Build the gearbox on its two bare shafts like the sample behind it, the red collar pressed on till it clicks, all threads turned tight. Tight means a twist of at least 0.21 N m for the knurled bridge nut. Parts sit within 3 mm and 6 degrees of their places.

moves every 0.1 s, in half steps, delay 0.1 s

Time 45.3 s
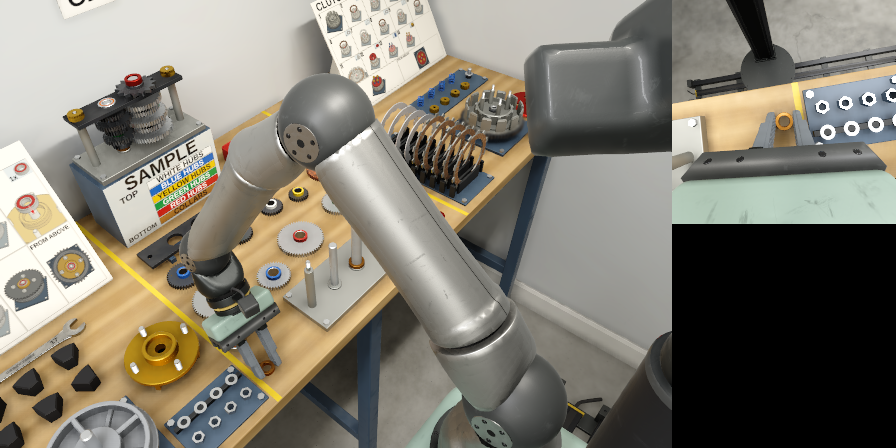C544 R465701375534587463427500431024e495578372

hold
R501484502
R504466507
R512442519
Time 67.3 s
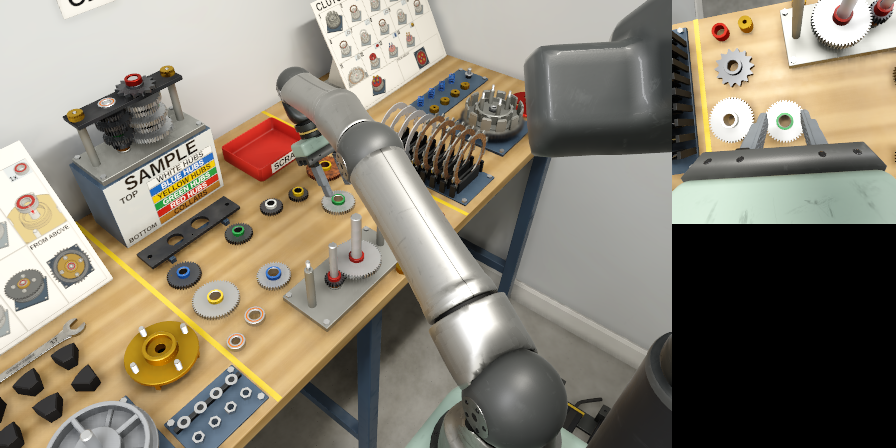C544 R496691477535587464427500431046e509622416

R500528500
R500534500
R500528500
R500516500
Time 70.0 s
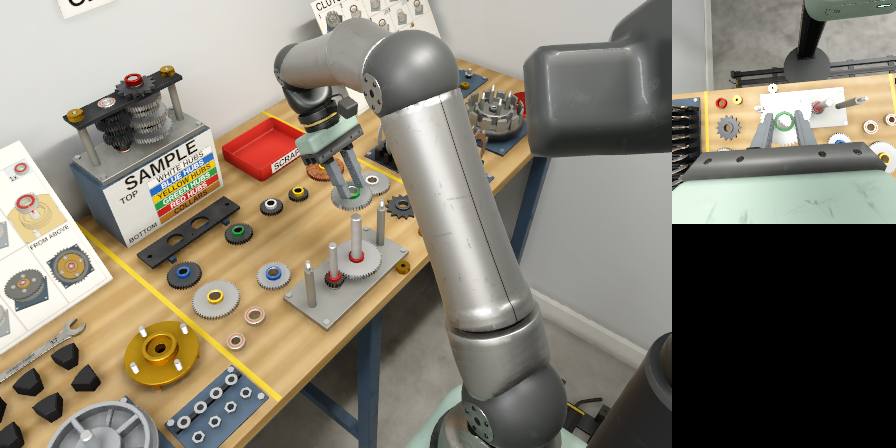C544 R504658434537587467433500425029e519569379

R503510476
R502508491
hold
hold
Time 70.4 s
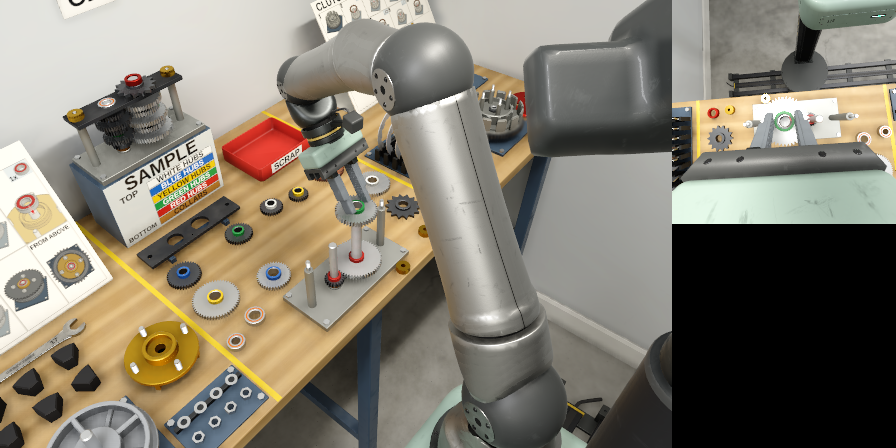C544 R505660429537587467433500425029e520568377

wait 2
R498506501
R499514502
R499520502
R500524500
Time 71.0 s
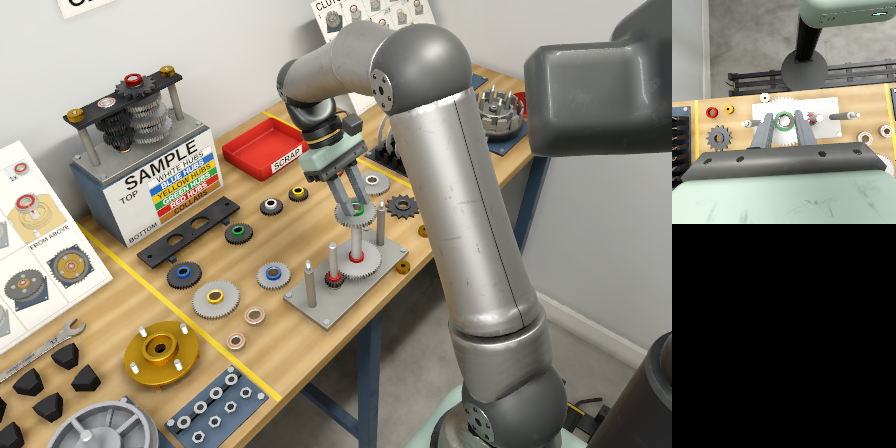C544 R505662430537587467433500425029e519569378

R500536500
R500552500
R498564501
R500566500
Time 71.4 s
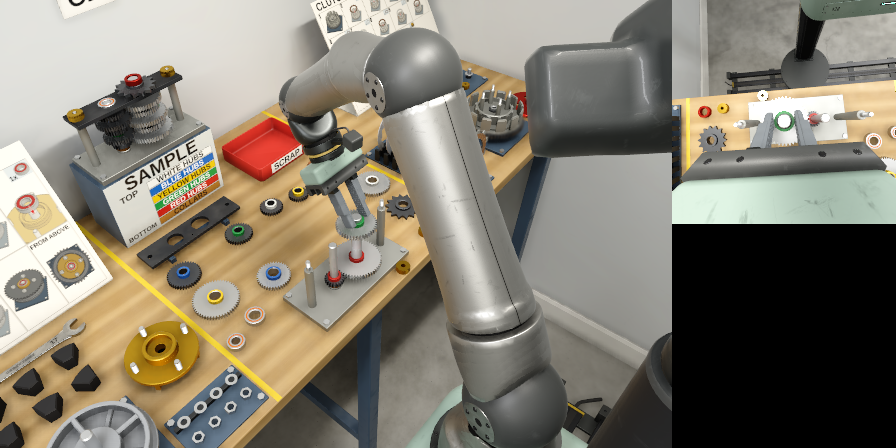C544 R505672430537587467433500426029e516572382

R500562500
R500554500
R500538500
R500524500500500500513
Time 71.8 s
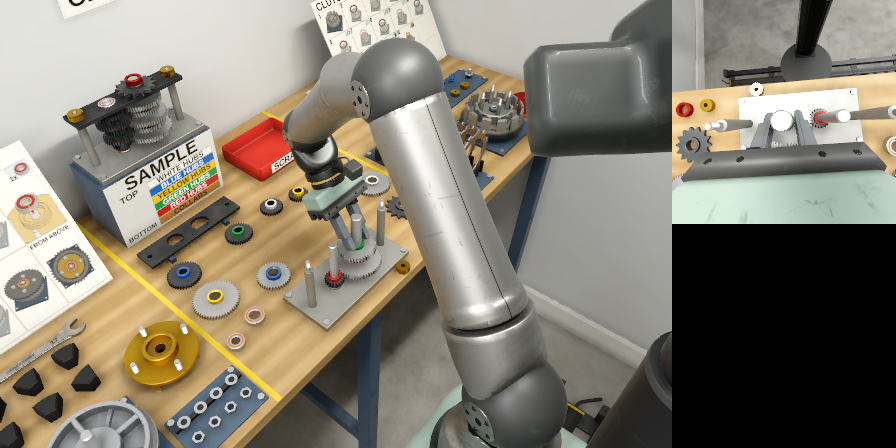C544 R505686430537587467433500426029e513577387

R500512500
hold
hold
hold
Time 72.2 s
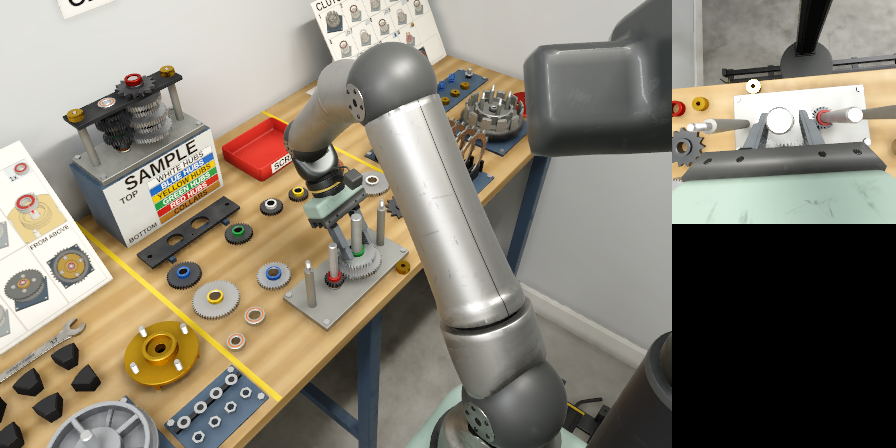C544 R505688430537587467433500426042e513578388

hold
R492488507
R479474519502500501500
R460466535506500507500
R441464547510500512500
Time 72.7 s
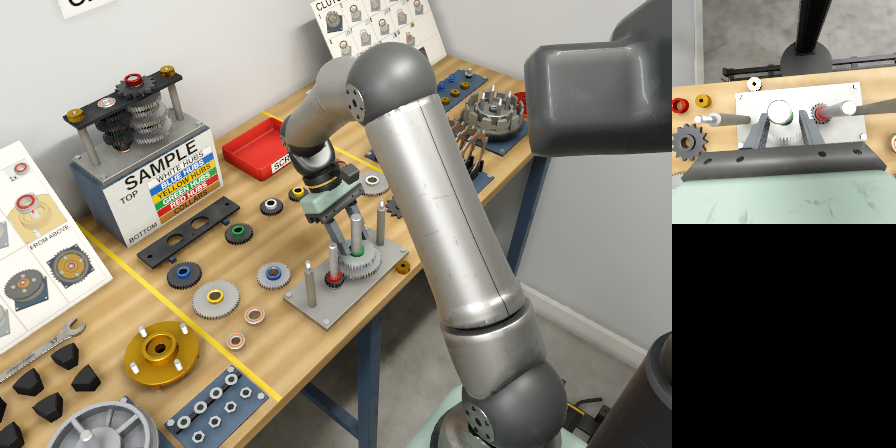C544 R501684433536587468433500425042e513578388

R425474550513500517500
R414486547516500518500
R406498541518500518500
R402508536518500520500
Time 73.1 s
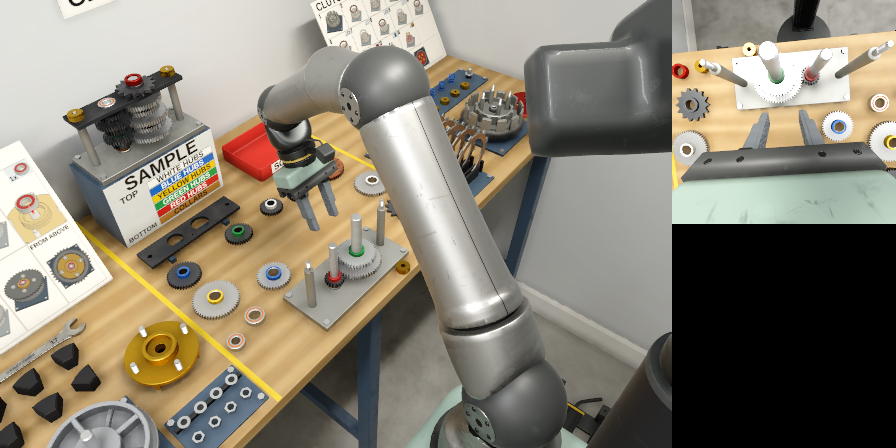C544 R484679443525594478433500425042e509581389

R401514532518500520500
R403518531518500520500
R402524529516500520500
R406528528516500518500
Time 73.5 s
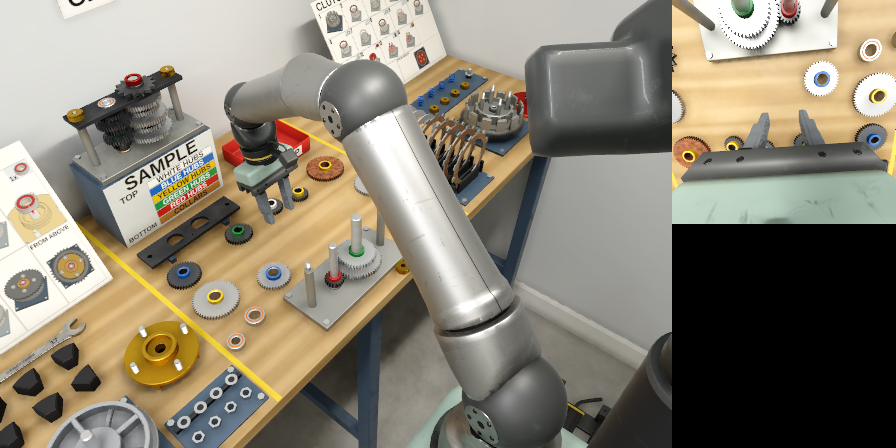C544 R462682450511599491433500425042e503586390

R416534525515500514500
R429536521512500511500
R456532513507500508500
R479526506
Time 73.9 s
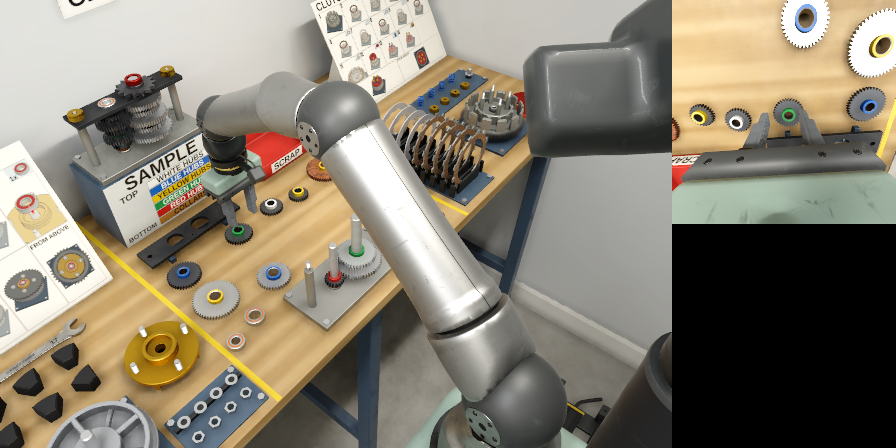C544 R444690455501600500433500425042e497594393

R492514502
hold
hold
hold
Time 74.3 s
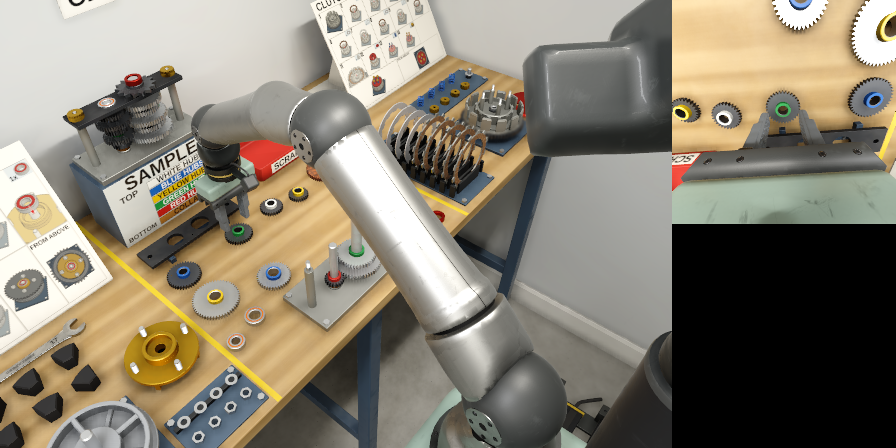C544 R443692456500600500433500426042e496595393

hold
R502514501
R502528501
R502534501
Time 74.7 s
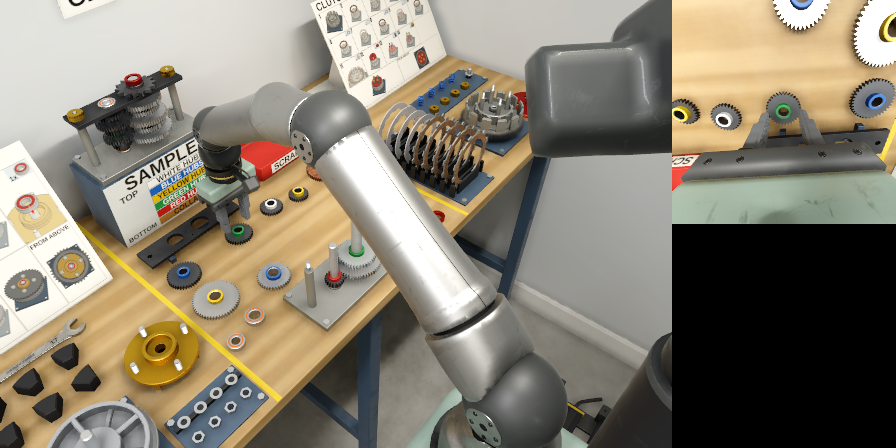C544 R443695456500600500433500426042e495596394

R502528501
R501514502
R500504500
hold
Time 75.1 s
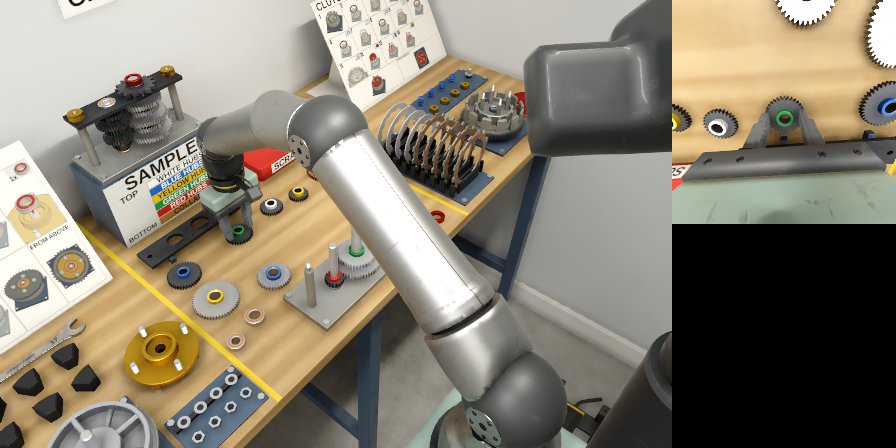C544 R443699456500600500433500426042e495598395

R500500500500500500471
hold
R500500500
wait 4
R501486498500498500500
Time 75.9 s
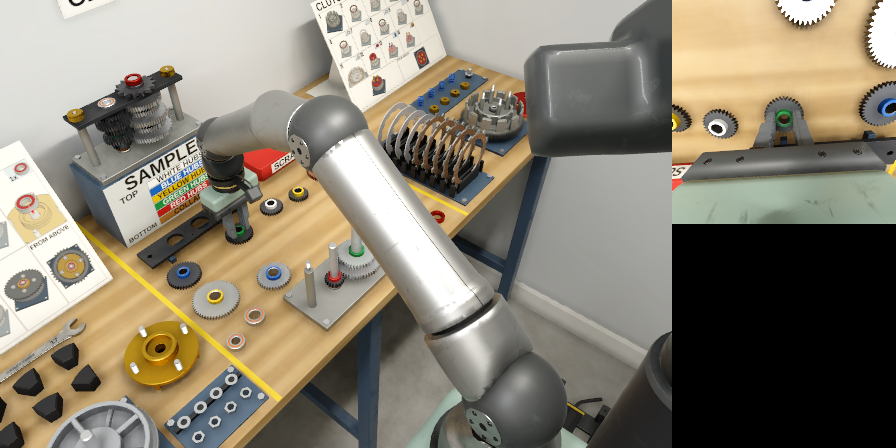C544 R443699456500600500433500426024e495598395

R507470494500496500500
R521448485500488500500
R536436475500480500500
R551432462500474500500
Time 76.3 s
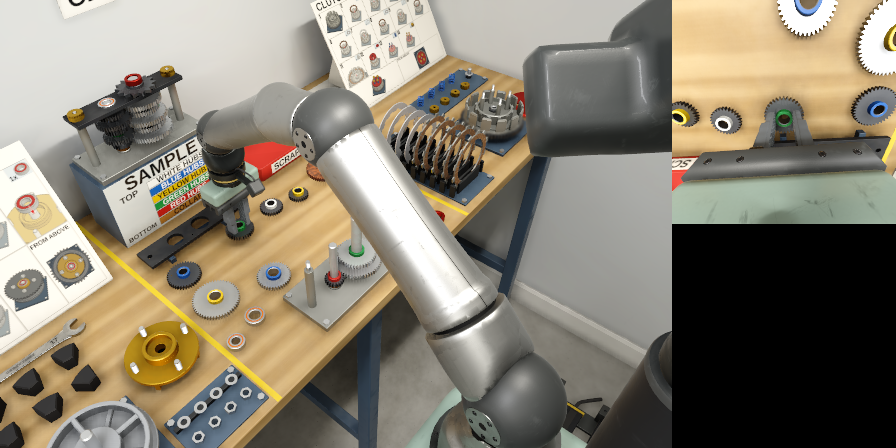C544 R446691454500600500439500421024e500589391

R560438455499470498500
R561446454499468498500
R563454454498468501500
R563458452498468501500
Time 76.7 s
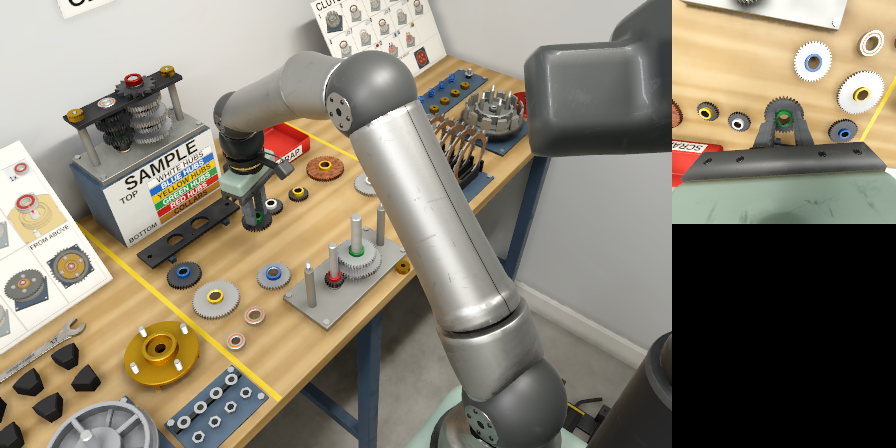C544 R459678444500600501458501409024e512574382

R565460451499466498500
R566466449499466498500
R570470448500468500500
R572472447498468501500
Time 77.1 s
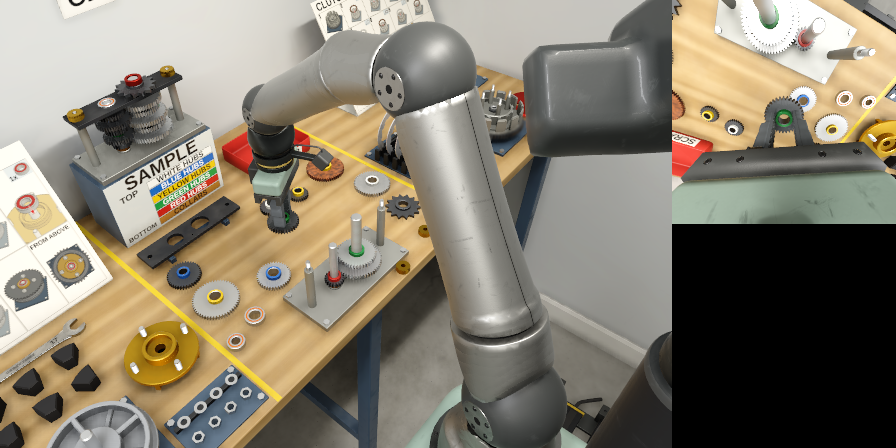C544 R474670433500600501483501401024e524563371

R573474445498470499500
R565482451499476498500
R552490459500484500500
R534500473500492500500
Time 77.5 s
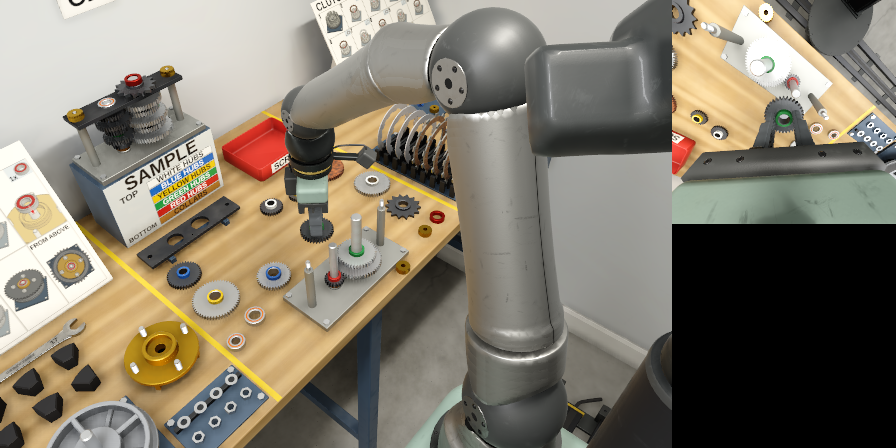C544 R489666422500600500504500400024e534557358

R521506485
R509506495
hold
hold
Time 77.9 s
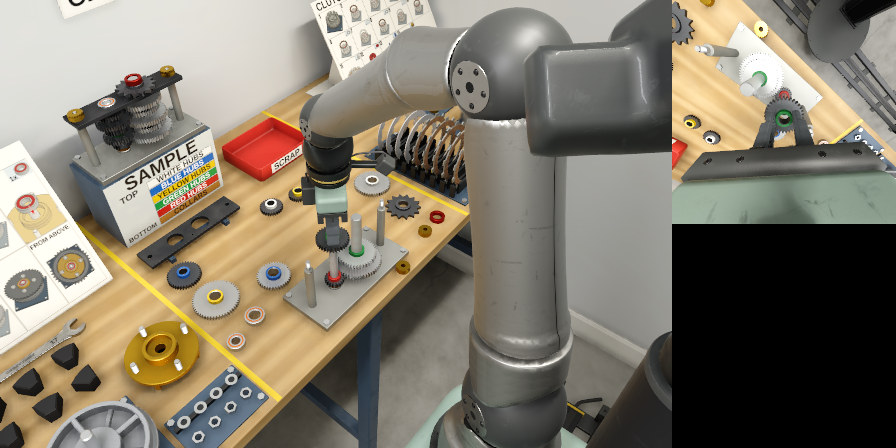C544 R493667419500600500506500400024e535556357

hold
hold
R498508501
R496516501
R498522501
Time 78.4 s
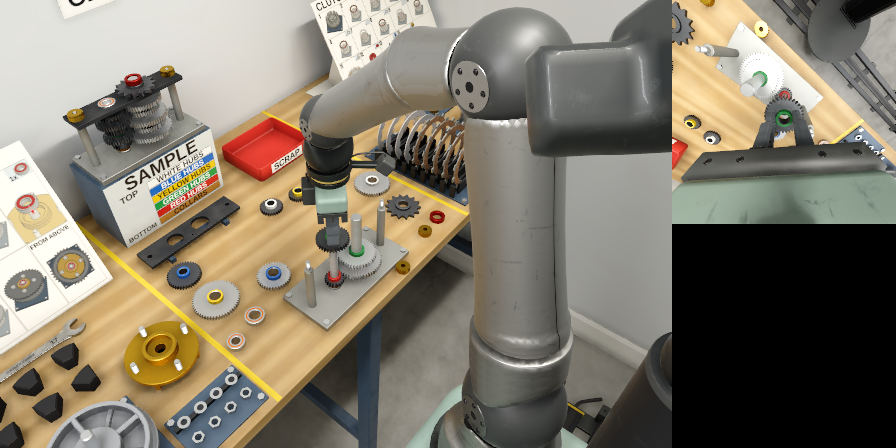C544 R493668419500600500506500400024e534557358

R499526498
R500544500
R500562500
R498566501
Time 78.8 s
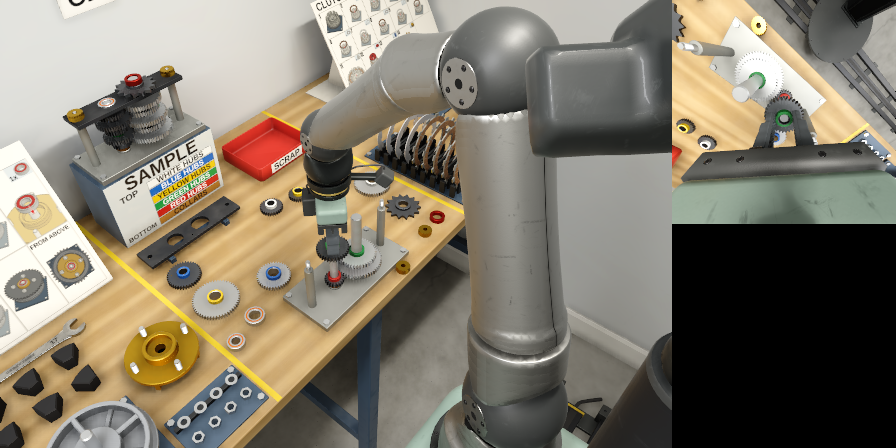C544 R493676419500600500506500400024e532559364

R498560501
R498544501
R500528500500500500513
R500514500
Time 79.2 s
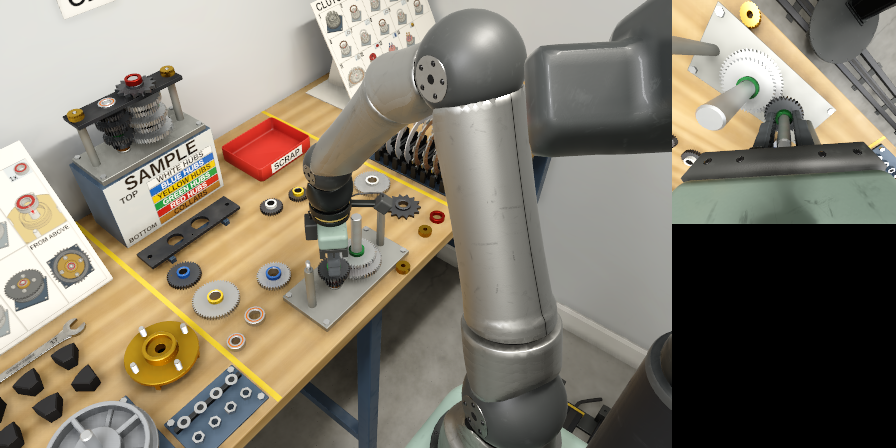C544 R493688419500600500506500400025e528562370

R500504500
hold
hold
hold
R496486499
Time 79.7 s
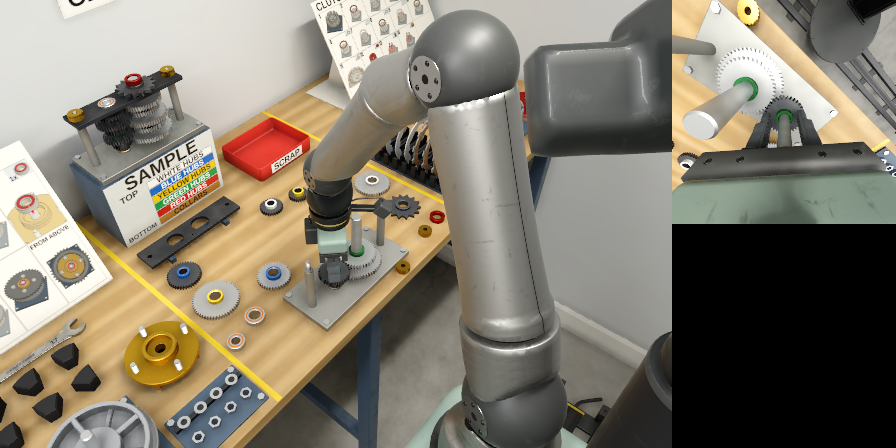C544 R493689419500600500506500400037e528562370

R489468499
R483444499
R475422499500500500509
R470410497
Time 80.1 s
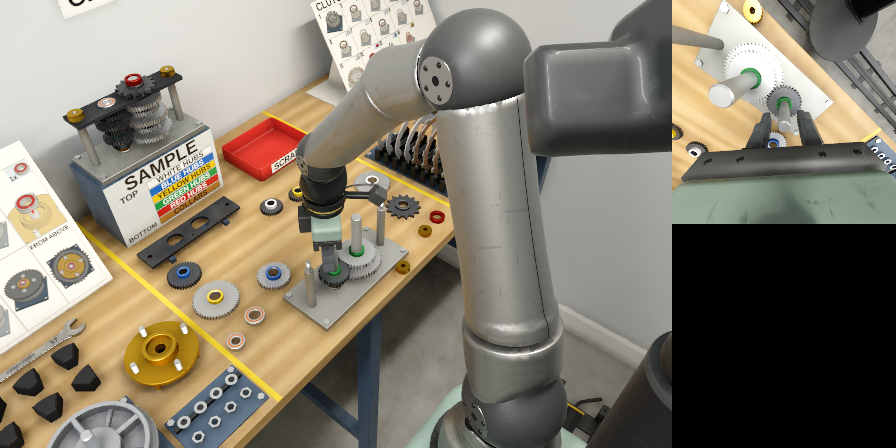C544 R489677419500600500506500400037e530559364

R466410498
R463422496
R457438494
R441464493
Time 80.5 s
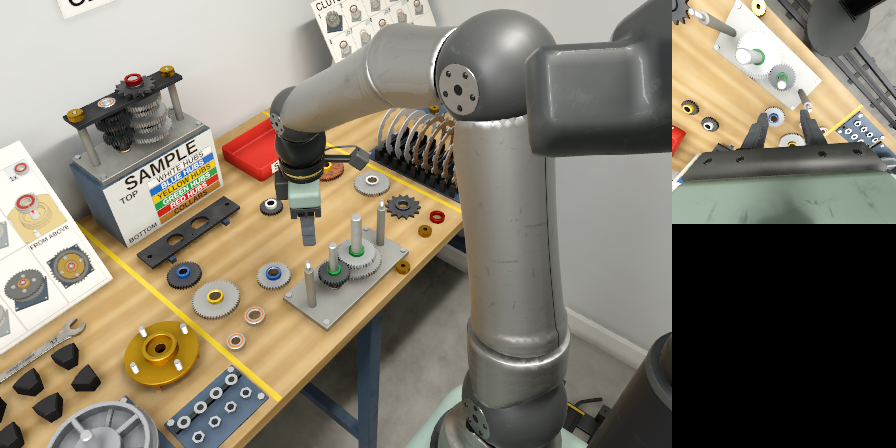C544 R481660417500600500506500400046e532557357

R427492493
R416514492
R410526492
R408536492
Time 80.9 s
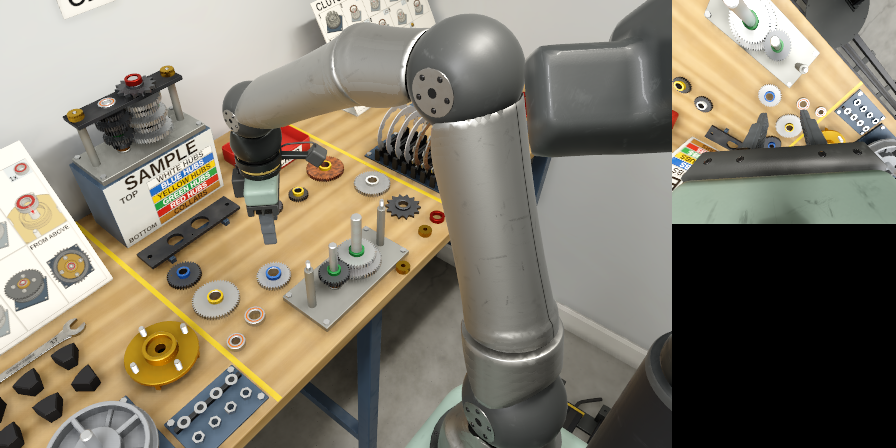C544 R463661416500600500506500400046e523560363

R412546491
R420556491
R427564493
R442574494
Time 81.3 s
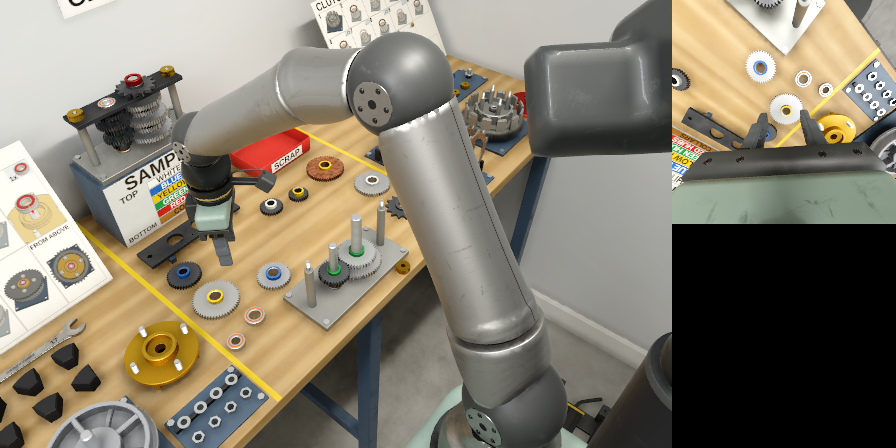C544 R444673414500600500506500400046e510569371

R457580496
R474572497e466536531
R487560498
R496540501
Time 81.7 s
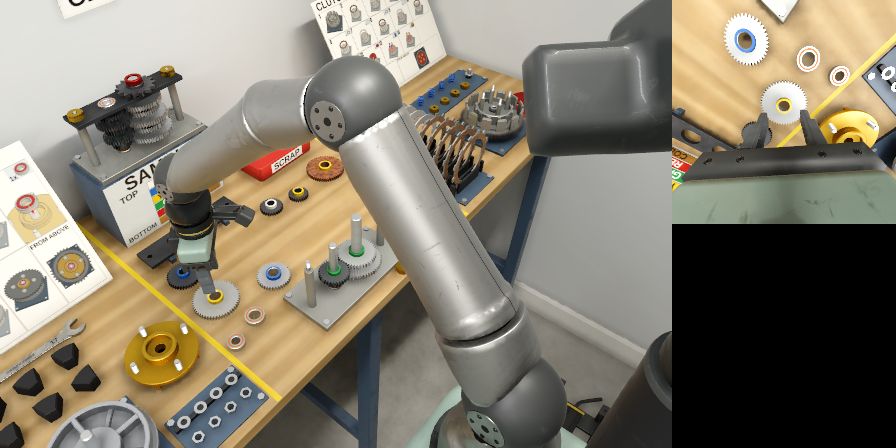C544 R438689413500600500506500400046e501577377

R498522501
R500510500
hold
hold
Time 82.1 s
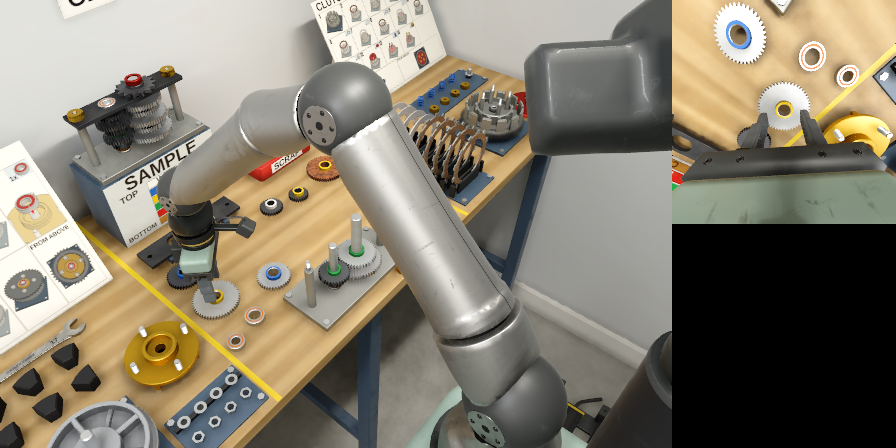C544 R437692413500600500506500400046e500578378

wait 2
R502514499
R502528499
R500532500
R500526500
